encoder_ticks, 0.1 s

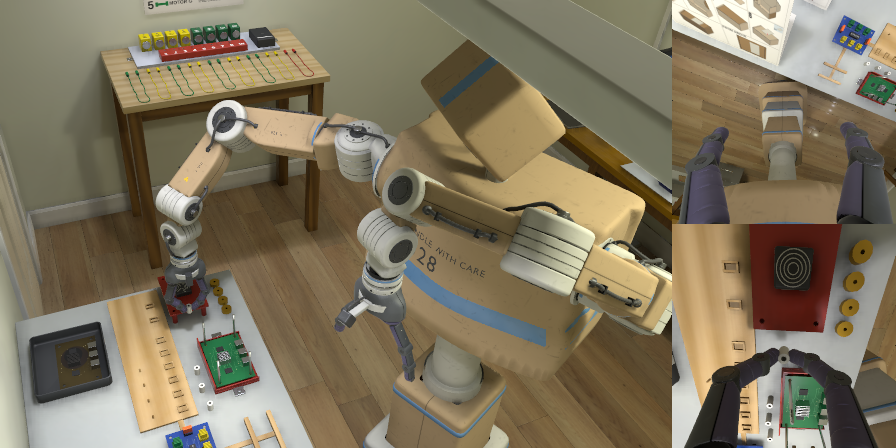R joints 74 78 -119 82 -45 2 -61, 247 -588 894, 1 -1 -100, -92 40 -1, 7, tips 0 -12 145, 0 11 146. L joints 129 -12 -95 91 -75 37 -74, 284 -21 1233, 0 0 -100, 0 -100 0, 126, tips 0 75 146, 0 -74 147. Torso joints 663. Base. Camera 915 409 2095, -60 -50 -62, -67 74 5
2892,2937,695,2981,1536,2068,1358,7,0,-12,145,0,11,146,3513,1915,964,3083,1197,2474,1207,126,0,75,146,0,-74,147,663,0,0,2048

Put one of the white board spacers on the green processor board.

2942,2971,728,3025,1449,2053,1408,0,0,-3,141,0,-3,139,3513,1915,964,3082,1197,2474,1206,126,0,75,146,0,-74,147,663,0,0,2048
